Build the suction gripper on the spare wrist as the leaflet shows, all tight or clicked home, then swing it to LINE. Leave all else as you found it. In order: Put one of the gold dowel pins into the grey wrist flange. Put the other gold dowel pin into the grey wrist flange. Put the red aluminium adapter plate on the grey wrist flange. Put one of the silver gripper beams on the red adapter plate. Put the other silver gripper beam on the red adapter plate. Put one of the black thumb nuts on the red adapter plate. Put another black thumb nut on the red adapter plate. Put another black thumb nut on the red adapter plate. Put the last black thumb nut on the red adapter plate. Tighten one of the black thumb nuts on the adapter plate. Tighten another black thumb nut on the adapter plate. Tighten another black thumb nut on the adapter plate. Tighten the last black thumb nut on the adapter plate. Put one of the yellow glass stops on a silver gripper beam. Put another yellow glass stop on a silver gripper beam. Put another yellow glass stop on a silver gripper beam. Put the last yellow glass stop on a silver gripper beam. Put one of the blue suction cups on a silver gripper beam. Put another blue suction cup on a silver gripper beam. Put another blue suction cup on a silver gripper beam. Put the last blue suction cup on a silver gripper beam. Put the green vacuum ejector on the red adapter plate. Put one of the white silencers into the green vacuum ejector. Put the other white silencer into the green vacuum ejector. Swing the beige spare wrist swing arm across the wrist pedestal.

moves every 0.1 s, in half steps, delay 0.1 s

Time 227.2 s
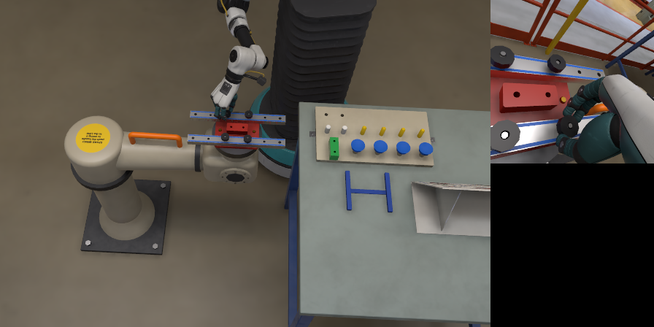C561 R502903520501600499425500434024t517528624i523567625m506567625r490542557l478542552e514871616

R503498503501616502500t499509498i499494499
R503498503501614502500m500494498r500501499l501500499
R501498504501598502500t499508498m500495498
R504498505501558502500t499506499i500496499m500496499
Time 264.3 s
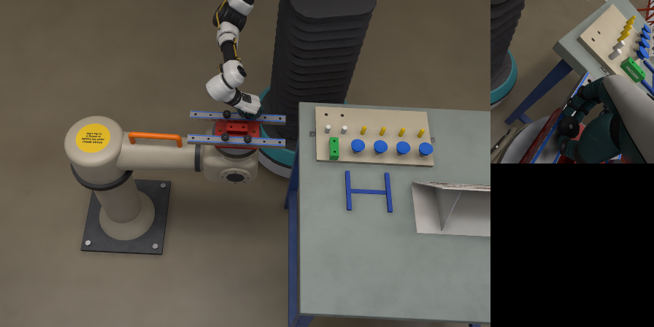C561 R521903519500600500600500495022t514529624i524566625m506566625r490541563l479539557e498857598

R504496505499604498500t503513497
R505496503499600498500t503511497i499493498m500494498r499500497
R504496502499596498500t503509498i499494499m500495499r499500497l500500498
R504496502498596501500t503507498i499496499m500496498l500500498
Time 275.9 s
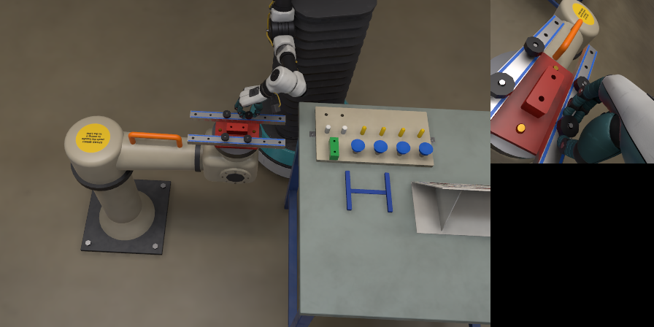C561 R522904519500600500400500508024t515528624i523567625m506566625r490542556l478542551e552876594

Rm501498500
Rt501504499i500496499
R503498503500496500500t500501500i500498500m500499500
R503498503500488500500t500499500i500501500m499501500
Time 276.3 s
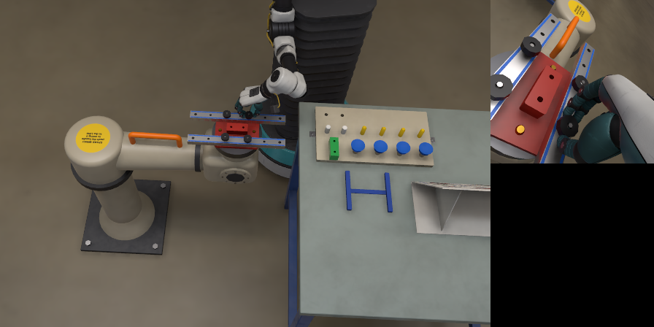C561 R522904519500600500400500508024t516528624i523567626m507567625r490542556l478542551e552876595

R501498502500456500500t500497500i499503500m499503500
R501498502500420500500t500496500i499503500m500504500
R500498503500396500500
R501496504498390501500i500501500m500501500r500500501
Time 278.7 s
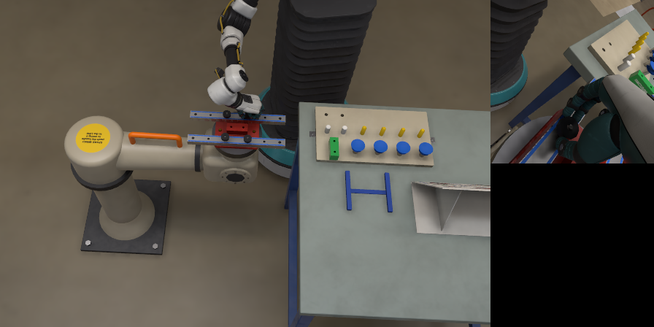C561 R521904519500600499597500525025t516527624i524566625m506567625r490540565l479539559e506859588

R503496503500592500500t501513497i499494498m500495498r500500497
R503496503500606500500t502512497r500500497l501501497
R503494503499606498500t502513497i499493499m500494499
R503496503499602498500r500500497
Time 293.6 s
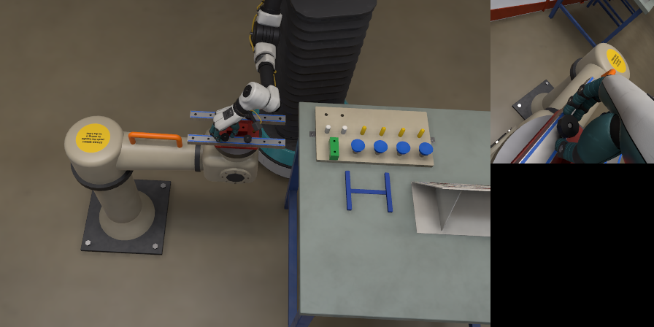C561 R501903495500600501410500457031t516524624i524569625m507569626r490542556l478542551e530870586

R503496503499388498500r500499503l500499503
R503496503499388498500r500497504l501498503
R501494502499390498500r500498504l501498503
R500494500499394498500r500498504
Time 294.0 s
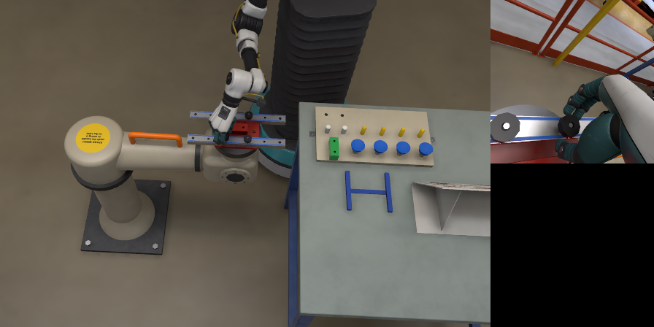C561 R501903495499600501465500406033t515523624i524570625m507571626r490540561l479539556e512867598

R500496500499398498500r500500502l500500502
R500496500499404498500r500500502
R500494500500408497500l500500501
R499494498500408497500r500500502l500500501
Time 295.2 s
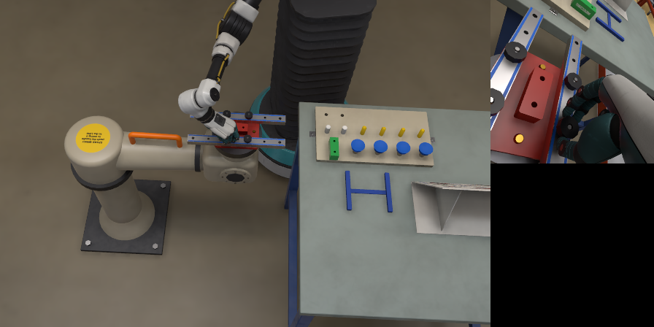C561 R500903494500600500598500478025t515526624i524566625m507566625r490540566l479539559e509845568

R500496506500538500500t501516496i499493498m499494498
R501496504501564502500r500500497l501501497
R501496504498582501500t501512497m500494498r500500497
R503496503500588500500m500493498r500500497l500500498
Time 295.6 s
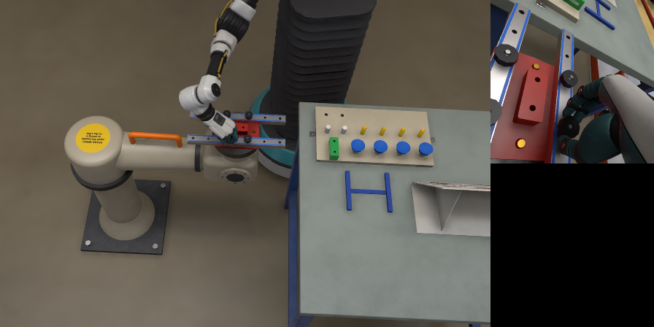C561 R500903495499600500587501450022t514529624i524566625m506566625r490540563l479540556e503852582

R504496505499590498500t502509498i499494499m500494498r500500497l500500498
R504496502499590498500t502507498i499495499m500495498r500500497l500500498
R503496503497592500500t502506499i499496500m500496499l500501498
R503496503498594501500t502505499i499497499m500497499r500501498l500501498
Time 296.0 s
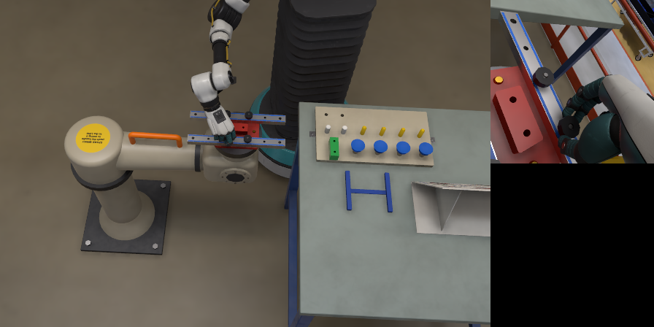C561 R500903495500600500543500410023t514528624i524566625m506566625r491540559l479540554e500858596

R505496503498598501500t502504499l500501498
R504496502500602500500t502502499i499498499m500498499r499501499
R504496502500608500500r499502500l500500501
R503496503501612502500t502503499i499496499m500495498
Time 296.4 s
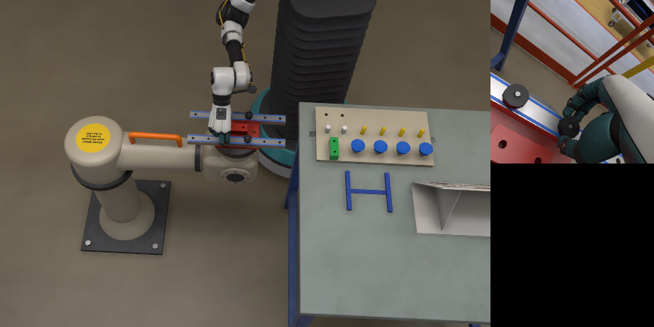C561 R500903495501600500477500403024t515528624i524567625m506567625r490541558l479541552e512867598

R503496503500614503500t501507499i499493499m500493498l500500501
R503496500500614503500t501512497i499491498m500491497r500501499l500500499
R504496502501614502500t500513497i499490498
R503496503501616502500t500511497i499492498m500493498r500501498l500501498
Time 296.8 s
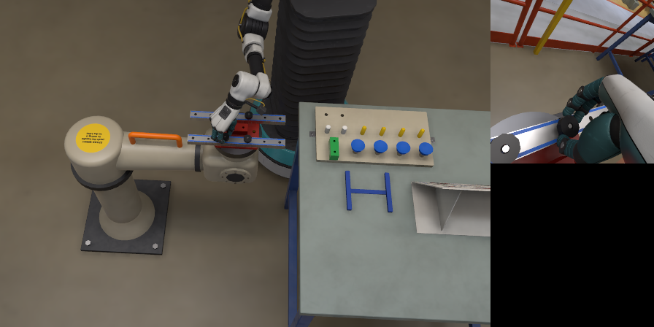C561 R500903495501600499416500446022t516529624i524566625m506566625r490543558l478541552e531870586

R503496503501616502500t500509498i499494498m500495498
R504496502501612502500t500507499i499496499m500496499
R504496502501606502500t500504499i499497499m500497499
R503496503501598502500m500497499
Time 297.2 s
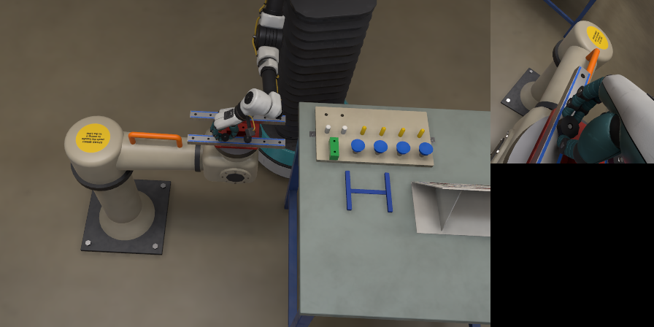C561 R501903494500600499402500521023t515528624i524566625m506566625r490543556l478542551e540859567

R504496505503572500500t500503499i499498499m500498499r500499501l501499501
R504496505502538499500t500501499r500499502l501499502
Rt500502500r500499503l501499503
Rt500505499i499495499m500496499l500500501
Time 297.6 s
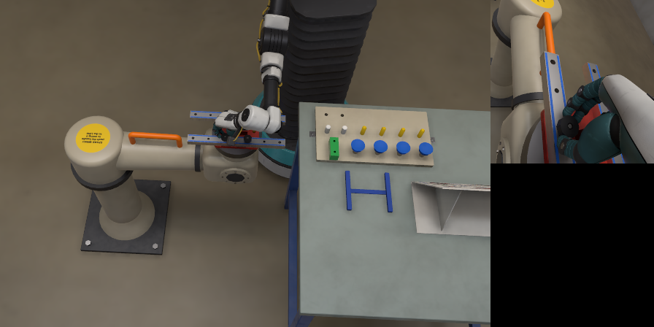C561 R500903494500600500419500559024t515527624i524567625m506566625r490542558l478541552e542850558

Rt500511498i499493499m500494498r500500499
Rt500509498i499495499m500495499r500500499
R504496502500494500500t500502500i500499500m500499500
R503496503500482500500t500498500i500502500m500502500r500500501
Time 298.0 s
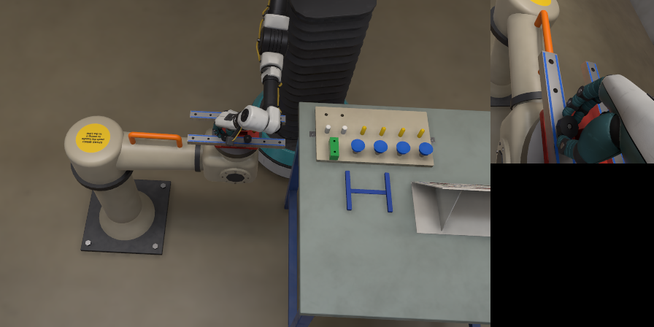C561 R501903495500600500419500559023t516528624i524566625m506565625r490542558l478541553e542850558

R503496503498452501500t500496500i500503500m500504500
R503498503498422501500
R503496503500402500500
R500496503500394500500
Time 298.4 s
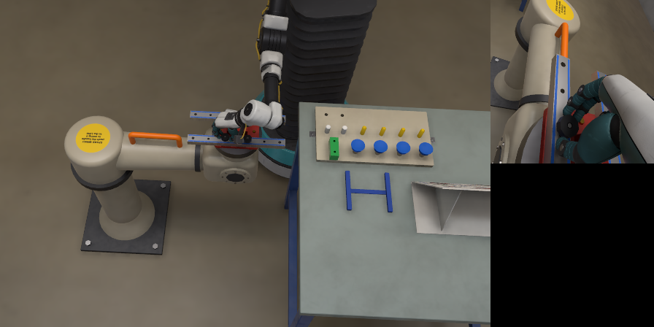C561 R501903495500600500403500525030t516524624i524569625m506569625r490542559l478541553e540862570

R500496503498390501500
R500496503498388501500
R503496503500388500500i500501500m500501500r500500502l501498503
R501496502500388500500t500499500r500500503l501499504
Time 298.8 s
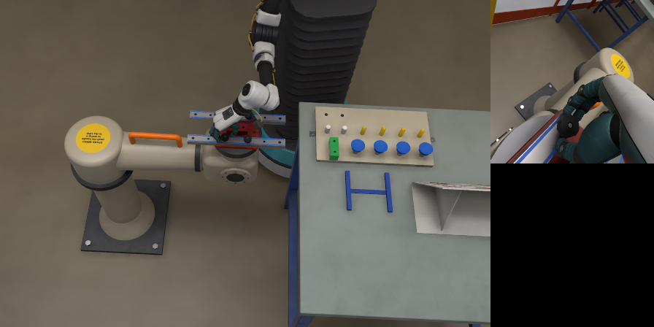C561 R501903495500600500412500452031t516524624i524570625m506569625r490542559l478541553e529870588

R501496502499388498500m500501500r500501503l500500503
R501496502499388498500t499499500m500501500r500500502l500500503
R501496502499392498500r500500502
R501496502499396498500
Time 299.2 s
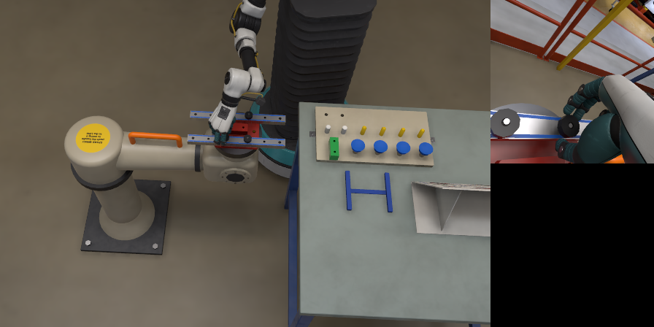C561 R501903495499600501470500405032t515523624i524571626m506571625r490542562l478540557e511866598

R498494501500402497500r500500502l500500501
R498494501500404497500r500499501l500500501
R500494500500408497500r500499501
R500496500500408497500r500499501
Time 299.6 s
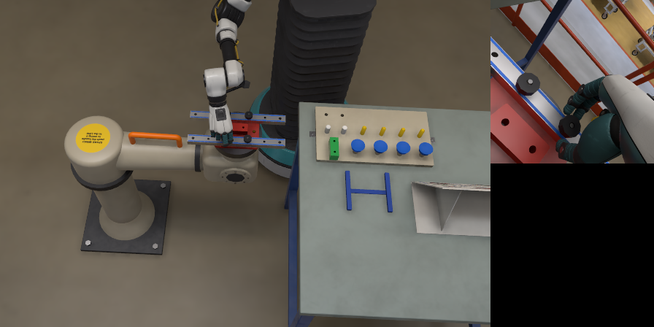C561 R500903495499600500537501407033t515523624i524571626m506571625r490542564l478540559e500857595

R499496498500408497500l501499501
R499494498499408498500r500499501
R502494499500410500500
R506494500500420500500t500504500i500495500m500495500
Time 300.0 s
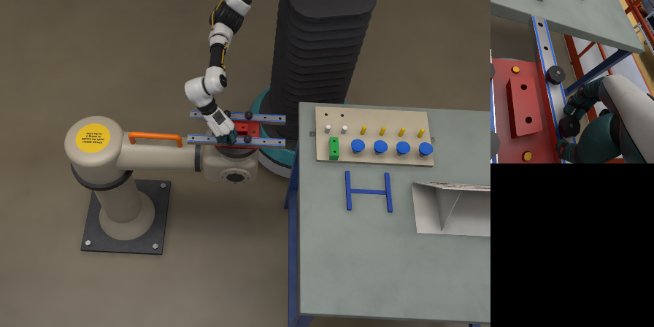C561 R500903495499600500585500447033t515523624i524571626m506571625r490541566l479539560e504850578

R504494502500444500500
R504494505500470500500
R502494506500494500500t500503499m500499499
R501496504501516502500t501510497i499495498m500496498r500500498l500501498
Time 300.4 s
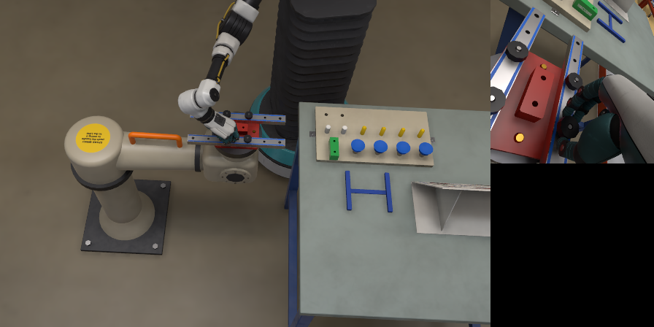C561 R500903494500600499598500478026t515525624i524566626m506566625r490540566l479539560e509846569

R500496503501546502500t502518495i499492497m500493497r500500497l501500497
R500496503500570500500t502516496
R501496504500584500500t502516496i498491498m499491497r500500497l501500497
R504496505499588498500i498491498r500500497
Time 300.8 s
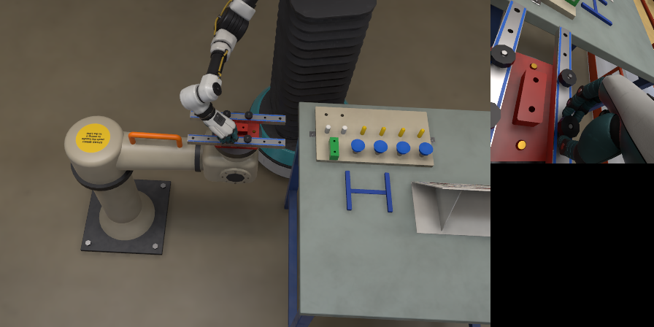C561 R500903495499600500584501446022t515528623i524565625m507566625r490540563l480539557e502852583

R504496502499590498500l500500497
R504496502497590500500t502513497i499492498m500492498r500500497l500500498
R503496503498592501500t502511497i499493498m500493498l500500498
R503496503498594501500t502510498i499494499m500494498r500501497l500501498
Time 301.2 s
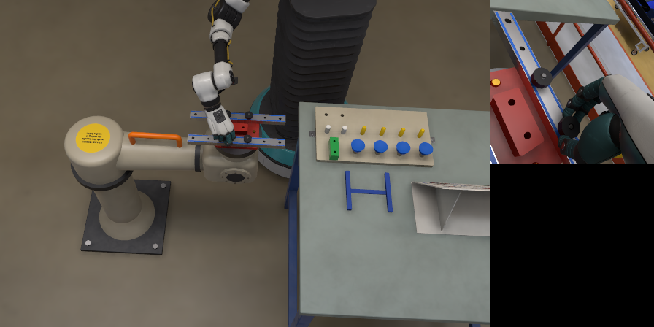C561 R500903495500600500538500408022t514528624i524565625m506566625r490540559l479539554e500858597

R503496503500598500500t502508498i499495499m500495498
R503496503500602500500t502505499i499496499m500496499
R503498503501608502500t502504499i500497499m500496499r499501499l500501499
R501498502501612502500t501503500m500496499
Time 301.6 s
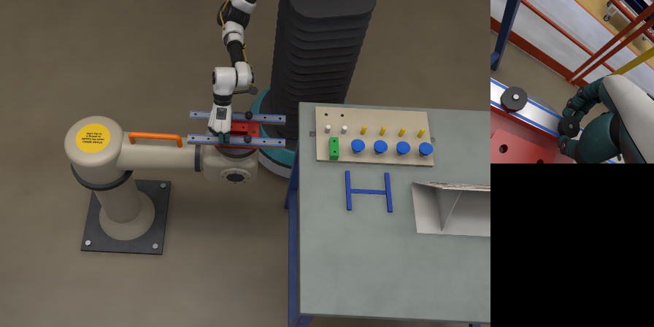C561 R501903495501600500472500404023t515528624i524566626m506567625r491541557l479540552e514868598

R501498502501616502500r499502499
R503498503501616502500i499496499r500501500
R503498503503614503500
R503498503503614503500t501502499i499498499m500497499r500500501l500500501
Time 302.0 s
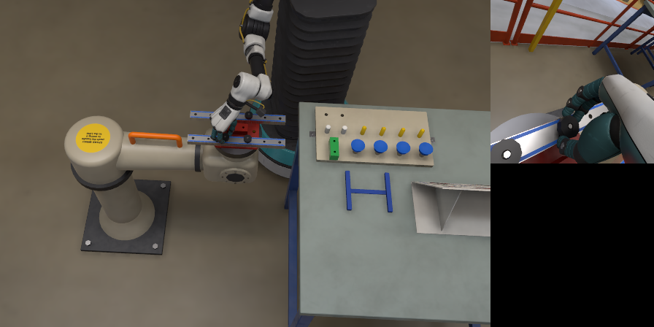C561 R501903495501600499412500452024t515528624i524566625m507567625r490543557l478541552e532870584

R504496502503614500500m500498499r500500502
R504496502503610500500t500502499r500499502l500500502
R503496503501604502500t500505499i499497499m499496498
R503496503501594502500t500509498i499494499m499494498
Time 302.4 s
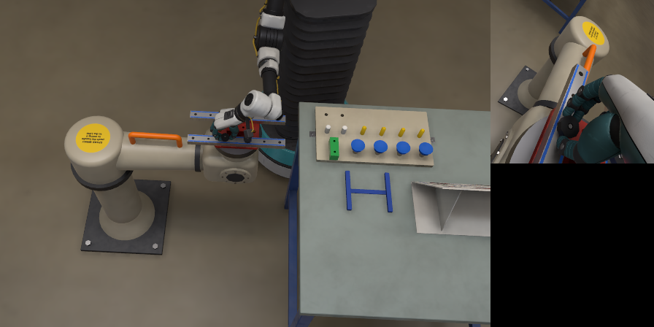C561 R500903494500600500403500526025t515527624i524566625m507567625r490542559l478541553e541858565

R504494505500562500500r500501498l501500499
R504494505500528500500t501509498l501501498
Rt501510498m500494498r500501498
Rt501511497i499493498m500493498l500501499
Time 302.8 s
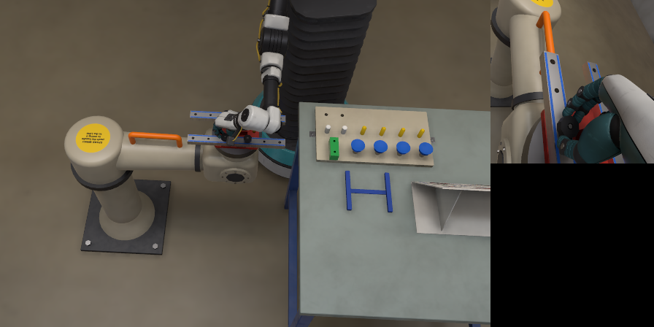C561 R500903494500600500419500559023t515527624i524565625m506566625r490542557l479541552e542851558

Rt500512497r500501499l500500499
R503496503500498500500t500507499i499496499m500496499r500500499
R503496503500494500500t500501500i499500500m500500499r500500501l500500501
R504496502500474500500t500498500i500502500m500502500r500500501l500500501
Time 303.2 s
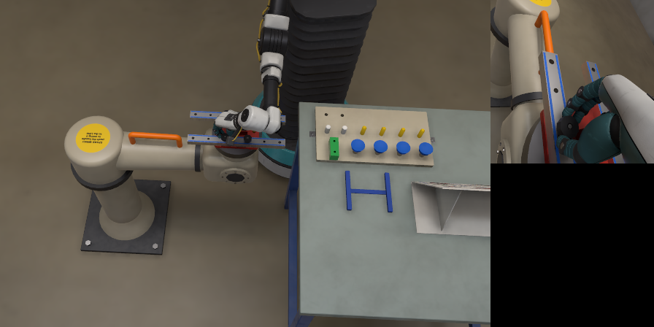C561 R500903494500600500419500559023t516527624i524565625m506566625r490543556l478542551e542851558

R504496502500442500500t500496500i500504500m500504500
R503496503500414500500
R501496504500398500500t500498500
R501496504500392500500
